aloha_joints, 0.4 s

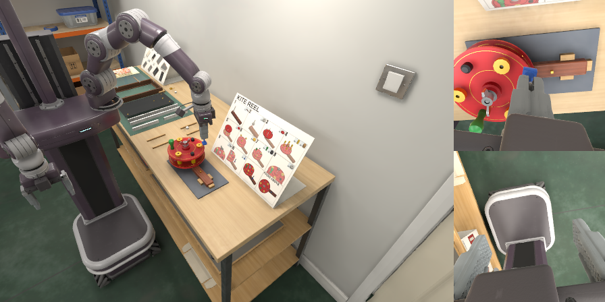R joints -17 18 30 119 0 13 18, 334 -104 100, 0 0 -100, 0 -100 0, 94. L joints 36 28 24 82 0 46 38, 418 447 174, 0 1 -100, 96 -29 0, 4. Torso joints 725. Base. Camera 1119 36 755, -62 46 -64, 60 80 0
[0.621, 0.484, 0.415, 1.436, -0.008, 0.803, 0.662, 0.04, -0.300, 0.321, 0.517, 2.077, -0.007, 0.227, 0.306, 1.00, 0.725, 0.000, 0.000, 0.000]

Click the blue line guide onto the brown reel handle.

[0.492, 0.616, 0.443, 1.363, 0.002, 0.719, 1.066, 0.00, -0.301, 0.320, 0.517, 2.078, -0.005, 0.227, 0.305, 1.00, 0.725, 0.000, 0.000, 0.000]
